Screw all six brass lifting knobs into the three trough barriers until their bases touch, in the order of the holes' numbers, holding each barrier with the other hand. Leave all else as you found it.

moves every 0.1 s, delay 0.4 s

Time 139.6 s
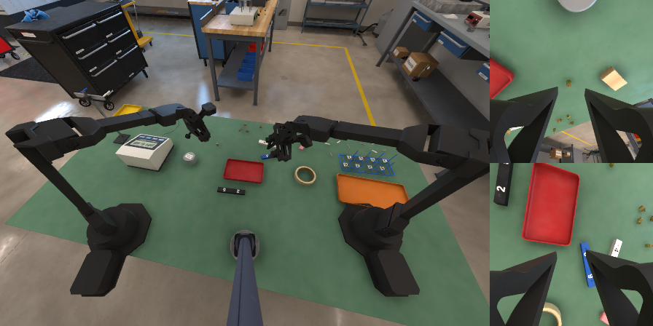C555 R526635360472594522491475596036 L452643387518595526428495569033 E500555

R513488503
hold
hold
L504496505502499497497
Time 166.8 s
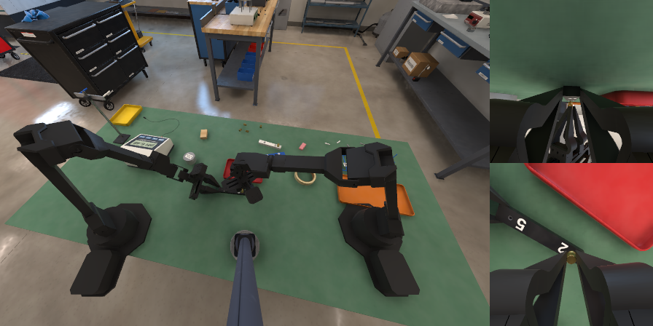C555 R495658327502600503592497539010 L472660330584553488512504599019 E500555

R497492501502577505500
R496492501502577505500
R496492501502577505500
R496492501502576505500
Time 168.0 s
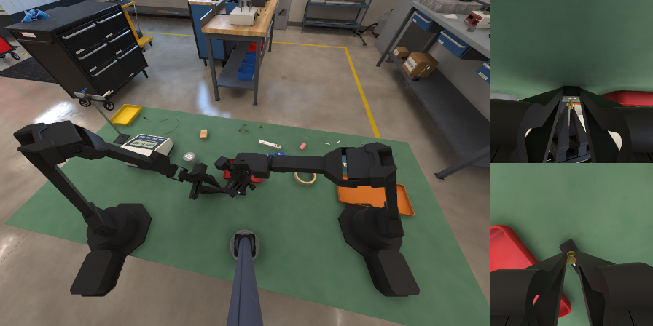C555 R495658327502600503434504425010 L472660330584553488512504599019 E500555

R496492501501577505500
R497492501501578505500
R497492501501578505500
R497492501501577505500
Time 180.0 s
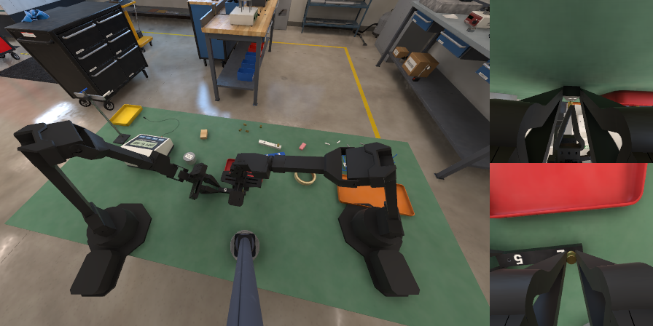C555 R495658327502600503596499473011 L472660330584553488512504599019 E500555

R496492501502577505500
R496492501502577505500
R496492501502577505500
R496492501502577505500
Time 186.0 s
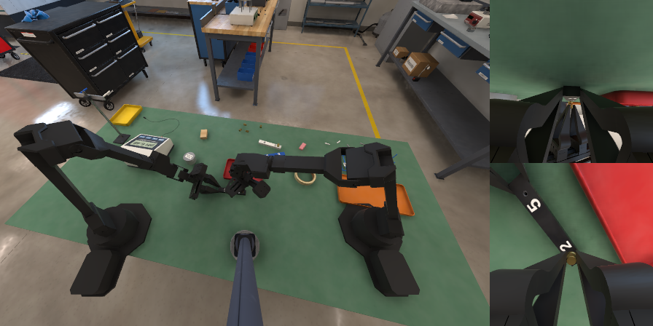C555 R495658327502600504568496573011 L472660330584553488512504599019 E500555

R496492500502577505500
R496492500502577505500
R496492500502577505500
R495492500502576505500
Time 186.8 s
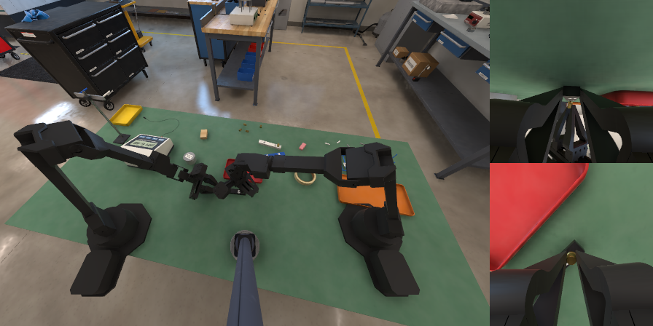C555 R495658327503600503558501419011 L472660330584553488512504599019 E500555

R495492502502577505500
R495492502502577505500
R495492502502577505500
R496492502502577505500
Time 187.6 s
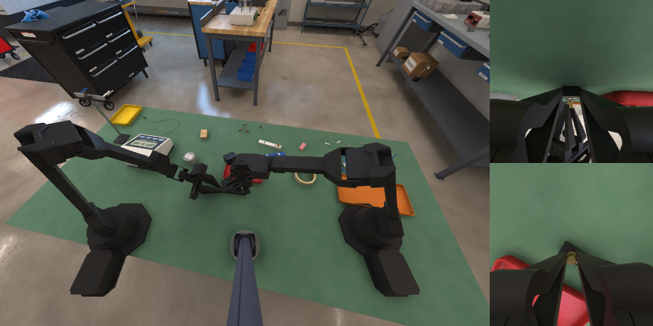C555 R495658326503600503408504461011 L472660330584553488512504599019 E500555

R497492502502577505500
R497492502502577505500
R497492502501573505510
R497492502501552504500
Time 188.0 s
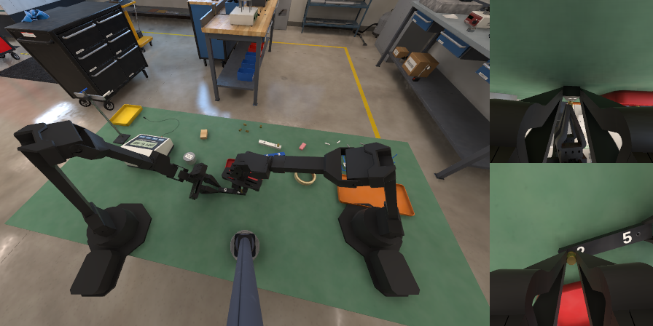C555 R495658326502600503412500547011 L472660330584553488512504599019 E500555

hold
hold
R498492502501499502500
R498492502500477501500
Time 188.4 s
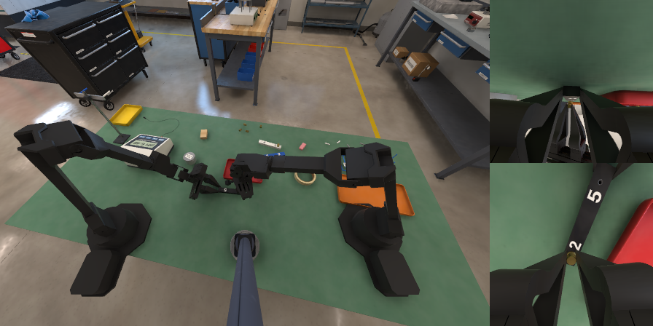C555 R495658327502600503481497598011 L472660330584553488512504599019 E500555

R498492502500452500500
R498492502500433499500
R498492502500426499500
R498491501500424499500
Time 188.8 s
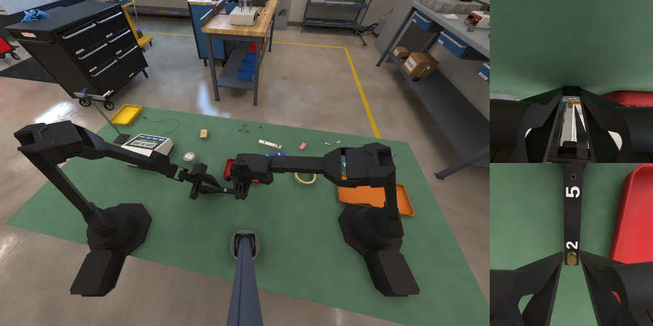C555 R494658327502600503504497600021 L472660330584553488512504599019 E500555

R497491501500423499500
R497491501500423499500
R497492501500423499500
R497492501500424499500
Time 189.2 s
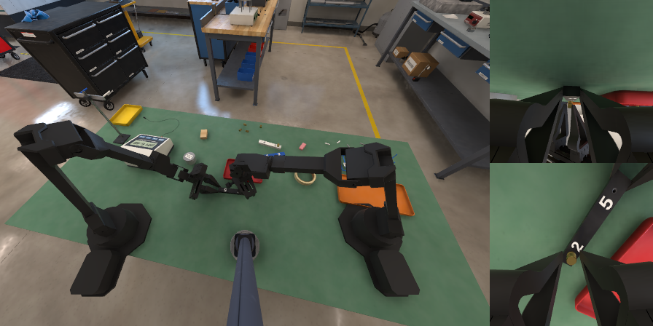C555 R495658326502600503443498582021 L472660330584553488512504599019 E500555

R497492501500424499500
R497492501500423499500
R497492501500423499500
R497492501500423499500
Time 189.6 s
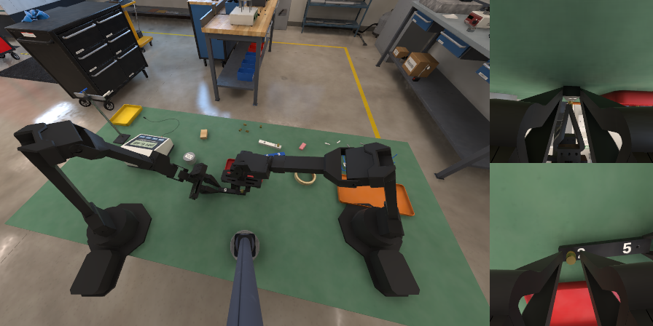C555 R495658327502600503400502506021 L472660330584553488512504599019 E500555

R497492501500423499500
R497492501500423499500
R497491501500423499500
R497491501500423499500
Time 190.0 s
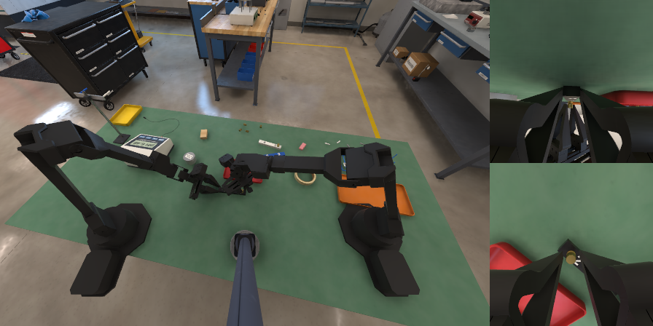C555 R495658327502600503432504426021 L472660330584553488512504599019 E500555

R497491501500423499500
R497491501500423499500
R497491501500423499500
R497491501500423499500
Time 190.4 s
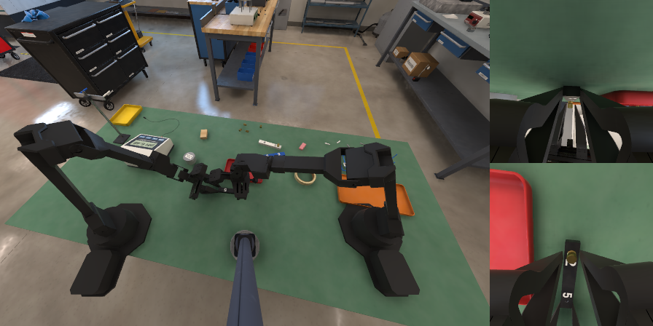C555 R495659327502600504515503401021 L472660330584553488512504599019 E500555

R497491501500423499500
R496492500500423499500
R496492500499423499500
R497492500499423499500
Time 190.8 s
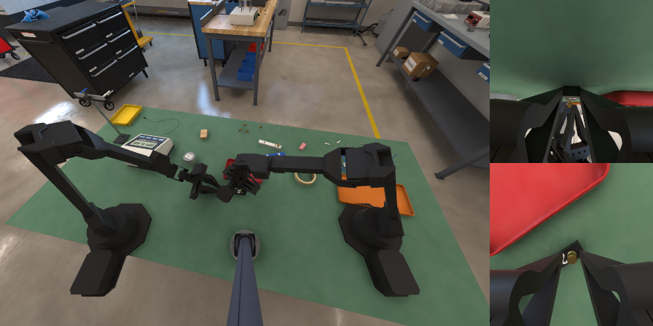C555 R495659327502600504587500450021 L472660330584553488512504599019 E500555

R497492500499427499500
R497491501500449501500
R497491501500473501500
hold
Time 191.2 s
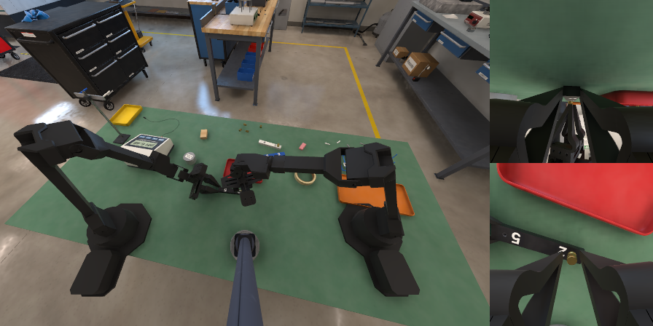C555 R495659327502600504593497537021 L472660330584553488512504599019 E500555

hold
R497491501501499502479
hold
hold
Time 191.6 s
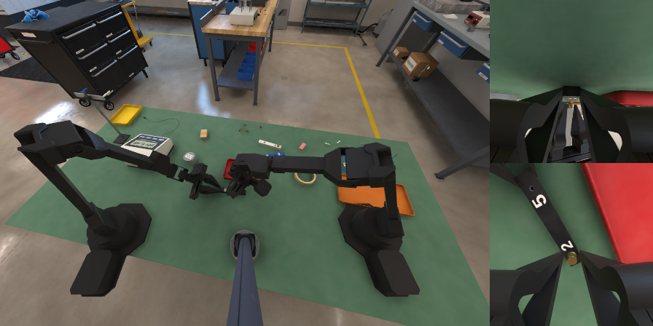C555 R494659327502600503551496586021 L472660330584553488512504599019 E500555

R496491501
R496491501501503503500
R496491501501524504500
R496491501501549505500
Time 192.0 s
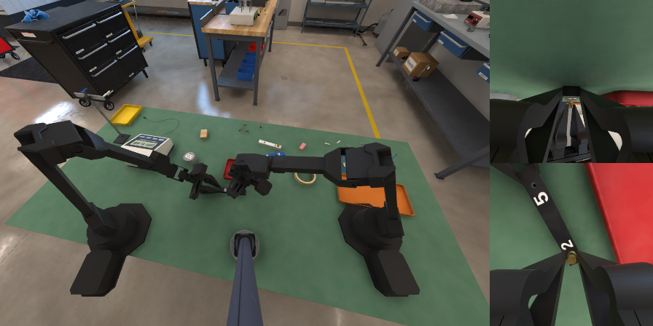C555 R495659327502600503549496587012 L472660330584553488512504599019 E500555

R496491501502567505500
R496491502502574505500
R496491502502576505500
R496492502502576505500
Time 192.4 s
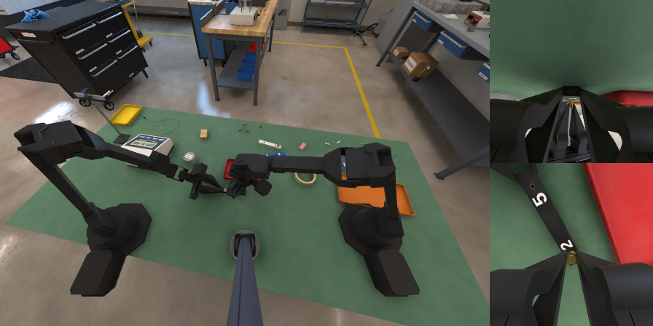C555 R495659327502600503555496584011 L472660330584553488512504599019 E500555

R496492502502577505500
R496492502502577505500
R496492502502577505500
R496492502502577505500
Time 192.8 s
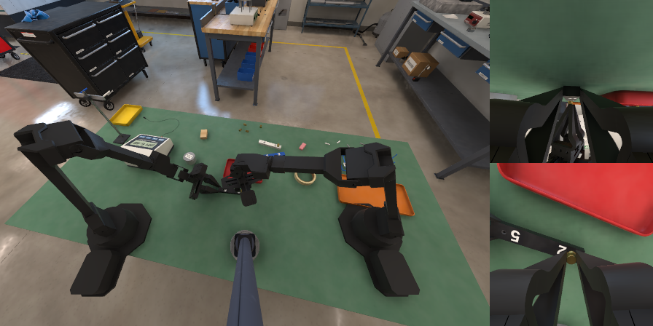C555 R495659327502600503598497518011 L472660330584553488512504599019 E500555

R496492502502577505500
R496492501502576505500
R496492501502577505500
R496492501502577505500
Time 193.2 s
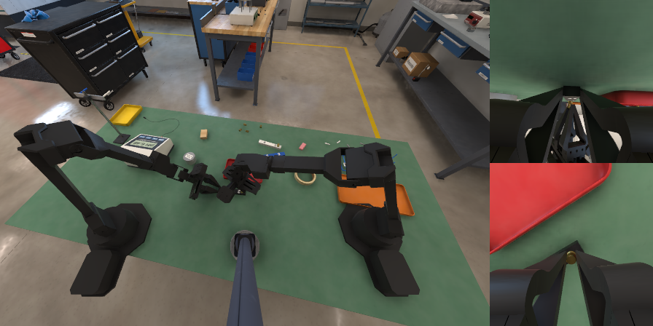C555 R495659327502600503575500434011 L472660330584553488512504599019 E500555

R496492501502577505500
R496492501502576505500
R497492501502576505500
R497492501502576505500
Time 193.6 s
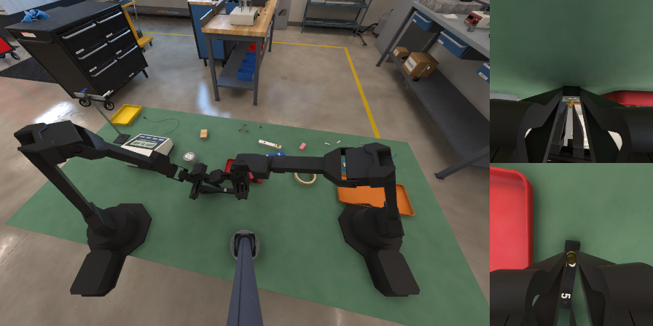C555 R495659327502600503496504400011 L472660330584553488512504599019 E500555

R496492502501577505500
R496492502501577505500
R497492501501577505500
R497492501502578505500
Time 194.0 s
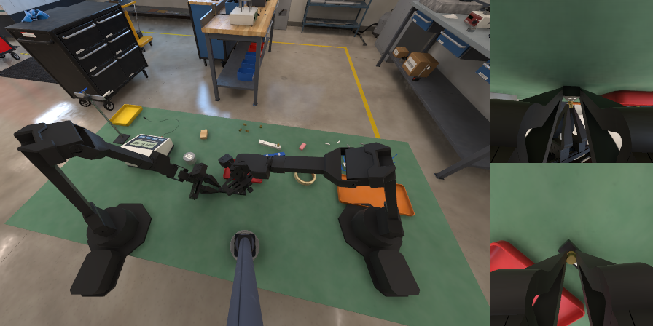C555 R495659327502600503419504441011 L472660330584553488512504599019 E500555

R497492501502578505500
R496491501502578505500
R497491501502577505500
R497491501502573505510
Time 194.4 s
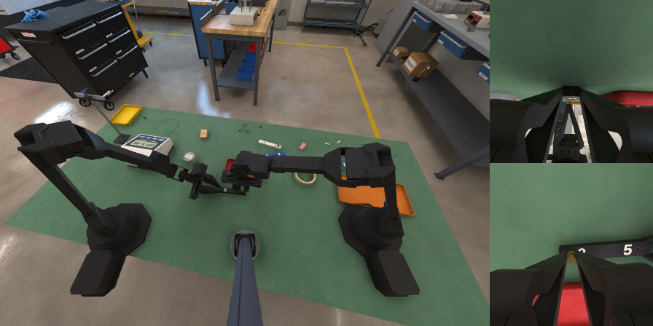C555 R495659327502600503403501525011 L472660330584553488512504599019 E500555

R497491501501552504500
hold
R497491500501510503500
R497491501501499502500
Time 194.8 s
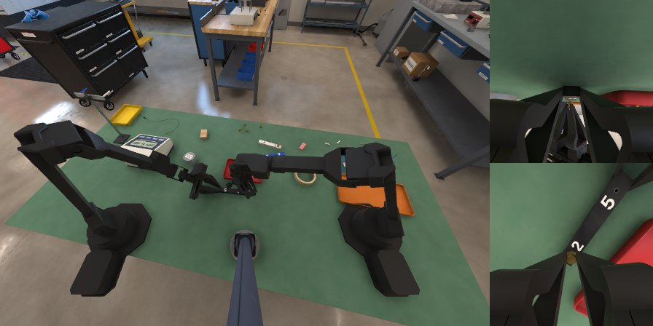C555 R495659327502600503460498592011 L472660330584553488512504599019 E500555

R497491501501477501500
R498491500500451500500
R498491500500433500500
R497491500500425499500
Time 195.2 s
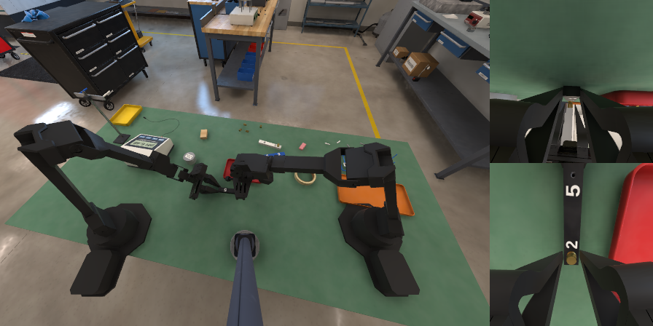C555 R495659327502600503504497600021 L472660330584553488512504599019 E500555

R497491500500424499500
R497490500500423499500
R497490500500423499500
R497490500500423499500
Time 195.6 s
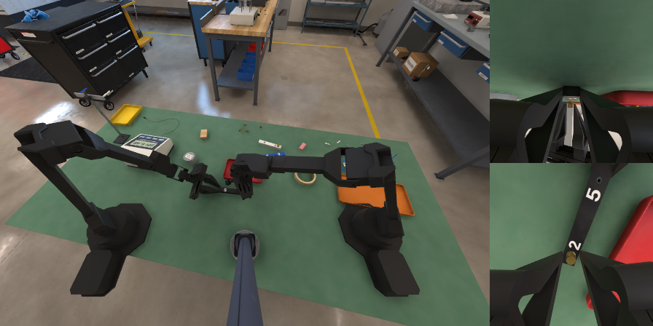C555 R495659327502600503462498592021 L472660330584553488512504599019 E500555

R496490501500423499500
R496490501499423499500
R496490501499423499500
R495490501500423500500
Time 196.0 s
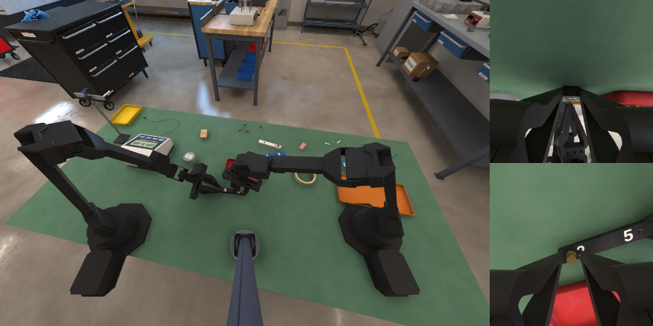C555 R495659327502600503404501529021 L472660330584553488512504599019 E500555

R494490501500423500500
R494490502500423500500
R495490501500423500500
R495491501500423500500
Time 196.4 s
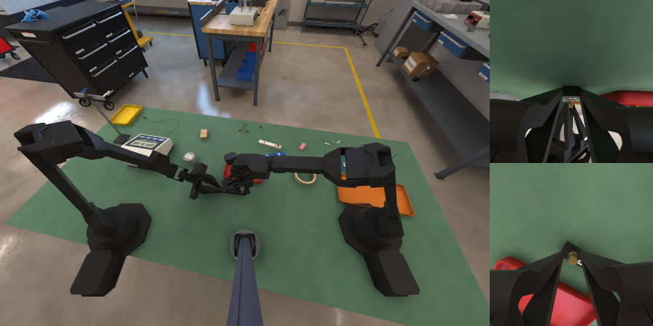C555 R495659327503600503418504443021 L472660330584553488512504599019 E500555

R495490501500423500500
R496490500500422500500
R496490500500422499500
R497490500500423499500
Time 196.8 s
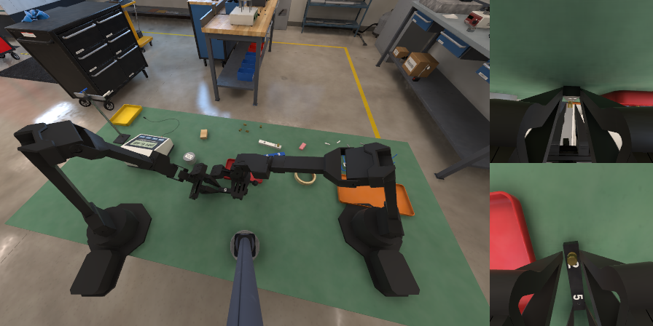C555 R495659327503600504493504400021 L472660330584553488512504599019 E500555

R497490500500423499500
R496490500500423499500
R496490500500423499500
R496490500500422499500
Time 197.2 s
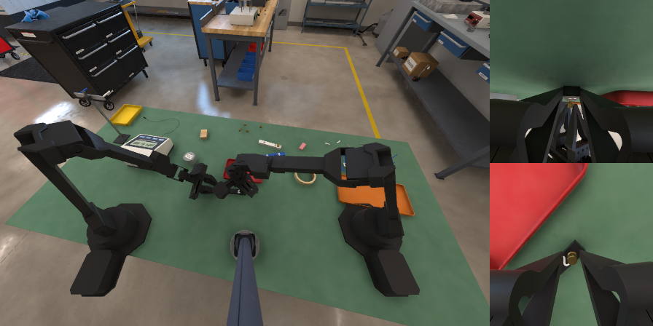C555 R495659327502600504574501432021 L472660330584553488512504599019 E500555

R497490500499422499500
R497490500499427500500
R497490500500448501500
hold
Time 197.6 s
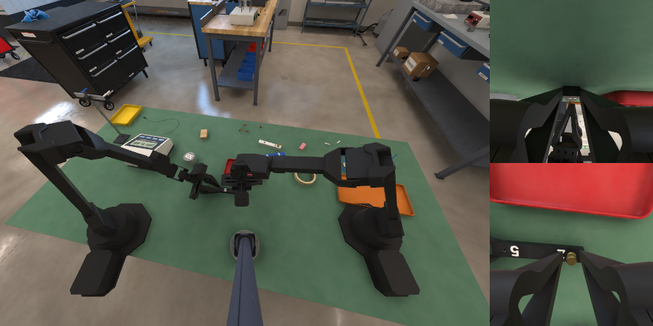C555 R495659327502600504599497515021 L472660330584553488512504599019 E500555

R497490501501490502500
hold
hold
R497489501501499502479
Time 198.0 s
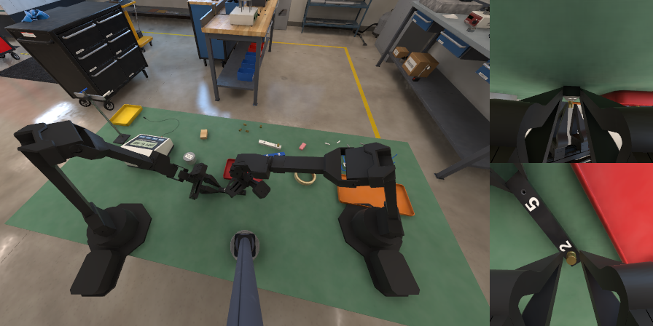C555 R495659327502600503556496583021 L472660330584553488512504599019 E500555

hold
hold
hold
R496489501501503503500
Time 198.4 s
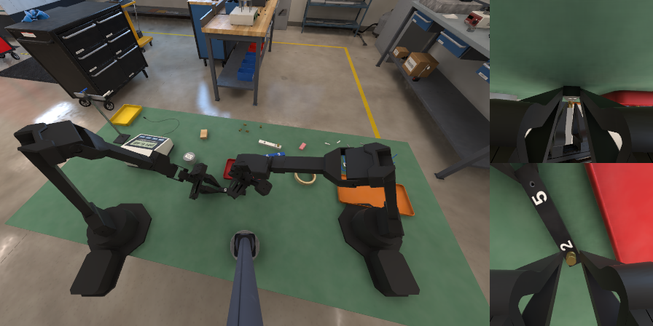C555 R495659327502600503549496587021 L472660330584553488512504599019 E500555

R496489501501524504500
R496489501501549504500
R496489501502567505500
R496489501502575505500
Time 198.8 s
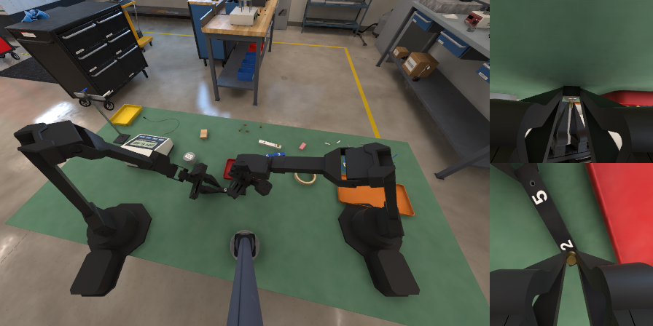C555 R495659327502600503549496587011 L472660330584553488512504599019 E500555

R496489501502576505500
R496489501502576505500
R496489502502577505500
R496489502502577505500
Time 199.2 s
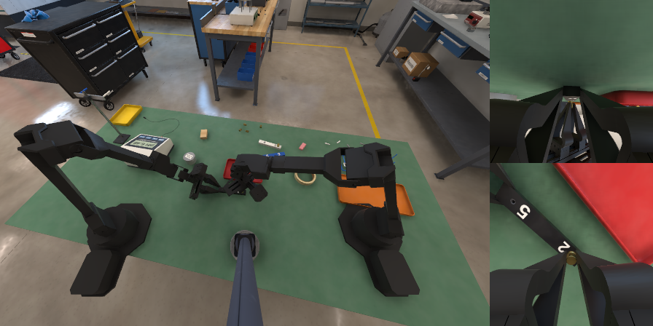C555 R495659327502600503581496558011 L472660330584553488512504599019 E500555

R496489502502577505500
R496489502502577505500
R496489502502576505500
R496489502502576505500
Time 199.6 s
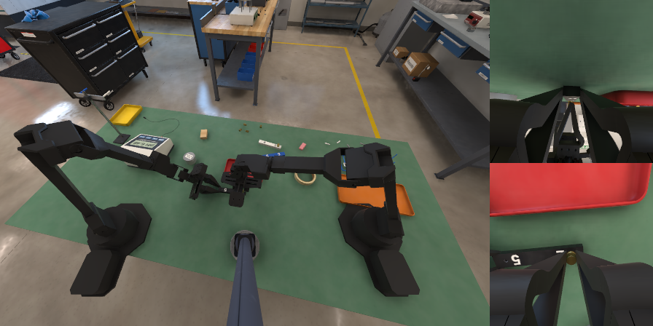C555 R495659326502600503596499474011 L472660330584553488512504599019 E500555

R496489502502577505500
R496489502502577505500
R496489502502577505500
R496489502502577505500
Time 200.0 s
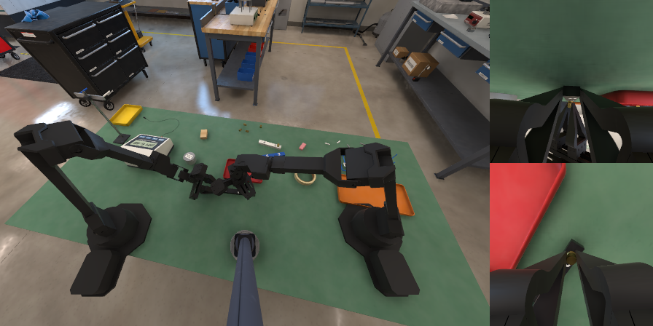C555 R495659326502600503540502408011 L472660330584553488512504599019 E500555

R496489502502577505500
R496489502501577505500
R496489502501577505500
R496489502501577505500
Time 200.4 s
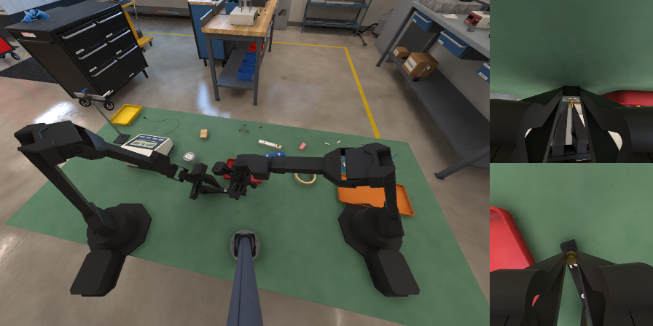C555 R495659326502600503453504412011 L472660330584553488512504599019 E500555

R495489502502578505500
R495489502502578505500
R495489502502577505500
R495489502502576505500
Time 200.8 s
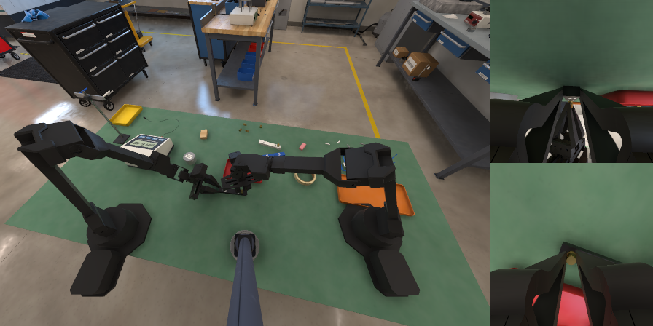C555 R495659326502600503402503481011 L472660329584553487513504599019 E500555

R495489502502577505500
R495489502502573505510
R495489502502552505500
R495489502502528504500
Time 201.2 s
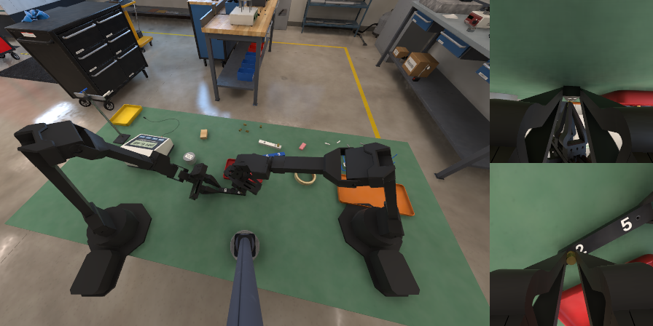C555 R495659326503600503424500565011 L472660329584553487513504599019 E500555

hold
R496489502501499503500
R495489501500476502500
R495490501500451501500
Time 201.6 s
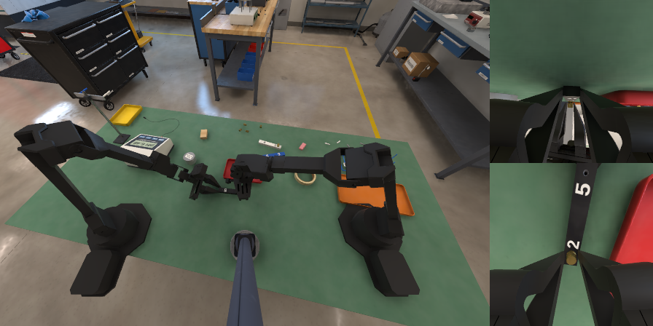C555 R495659326503600503496497600020 L472660329584553487512504599019 E500555

R495490502500433500500
R495490502500426500500
R495490502500424500500
R495490502500423500500
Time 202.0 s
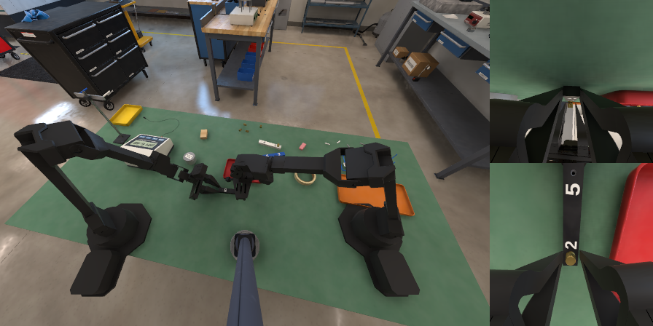C555 R495659326502600503498497600021 L472660329584553487512504599019 E500555

R495490502500423500500
R495490502500423500500
R495490502500423500500
R495490502500423499500
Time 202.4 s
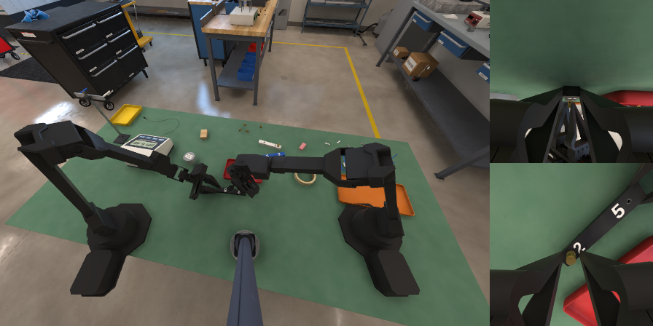C555 R495659326502600503426500567021 L472660329584553487512504599019 E500555

R495490502500423499500
R495490502500423499500
R495490502500423500500
R494490501500423500500
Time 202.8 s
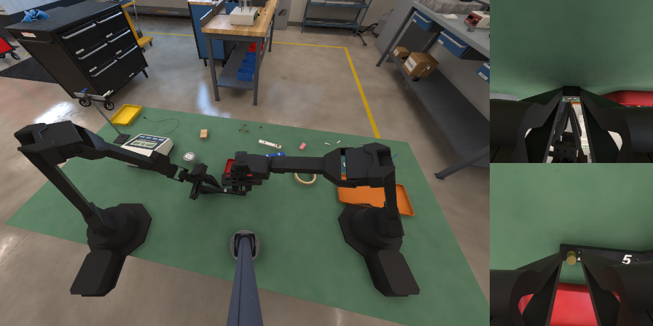C555 R495659326502600503401503485021 L472660329584553487512504599019 E500555

R494491501500423500500
R495491501500423500500
R495491501500422500500
R495491501500423500500
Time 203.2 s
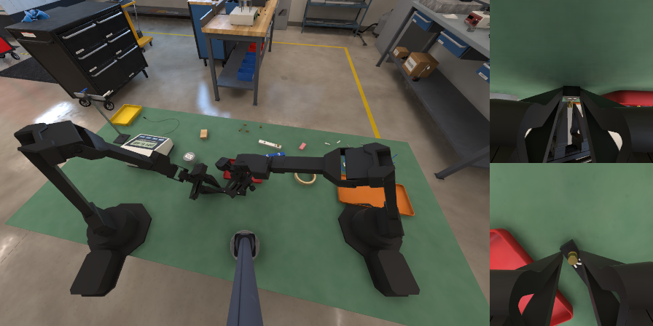C555 R495659327503600503450504413021 L472660329584553487512504599019 E500555

R496491501500423499500
R497491501500423499500
R497491501500423499500
R497490501500423499500
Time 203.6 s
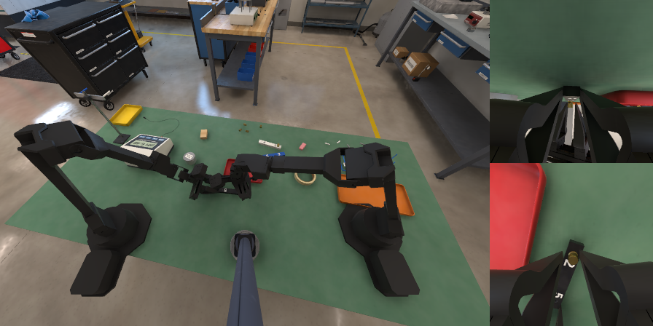C555 R495659327502600504537503407021 L472660329584553487512504599019 E500555

R497490500500423499500
R497490500500423499500
R497490500499423499500
R497490500499427499500
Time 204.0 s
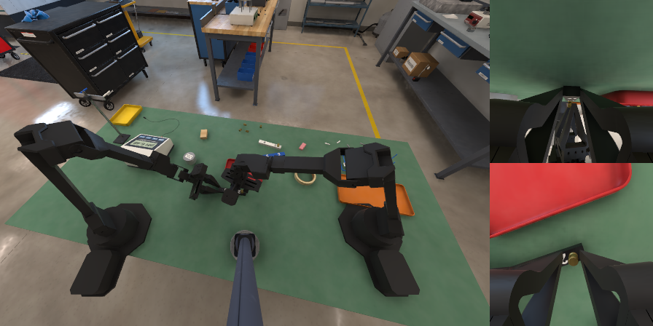C555 R495659327502600504596499471021 L472660329584553487512504599019 E500555

R496490500500448500500
R496490501
hold
hold
